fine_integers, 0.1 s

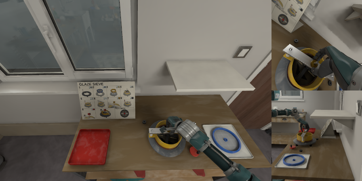R 462 -230 146, 0 0 -100, 100 -2 0, 32, tips 15 23 124, 23 70 125, 7 69 125, -10 40 66, -21 39 60. Base. Camera 133 -8 821, 71 -3 -71, -4 -100 0
46190,-23046,14554,22446,21979,-13,3169,1512,2306,12425,2343,7015,12532,677,6934,12504,-968,4016,6585,-2113,3871,5975,0,0,0

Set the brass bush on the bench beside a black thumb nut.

46186,-23022,14263,22446,21973,7,2440,1508,2573,12414,2340,6512,12532,677,6486,12501,-972,4014,6573,-2089,3864,5979,12,-11,3
